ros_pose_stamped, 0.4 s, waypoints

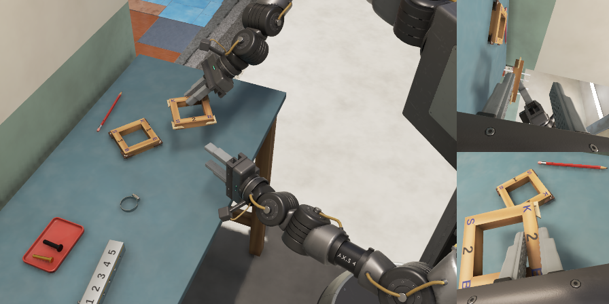R 491 -552 108, 75 -13 -65, -17 -99 0, 16. L 524 -318 125, 36 -93 -1, 0 -1 100, 46. Camera 814 457 1014, -27 -63 -73, -92 39 1
right_pose: {position: {x: 0.4906, y: -0.5517, z: 0.1077}, orientation: {x: 0.906, y: -0.079, z: 0.415, w: 0.034}}
right_gripper: {position: 0.0165}
left_pose: {position: {x: 0.5238, y: -0.3176, z: 0.1245}, orientation: {x: 0.697, y: 0.130, z: 0.130, w: 0.693}}
left_gripper: {position: 0.0460}

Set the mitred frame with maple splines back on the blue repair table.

right_pose: {position: {x: 0.4819, y: -0.5641, z: 0.1048}, orientation: {x: 0.903, y: -0.108, z: 0.413, w: 0.046}}
right_gripper: {position: 0.0000}
left_pose: {position: {x: 0.5237, y: -0.3173, z: 0.1243}, orientation: {x: 0.697, y: 0.130, z: 0.130, w: 0.693}}
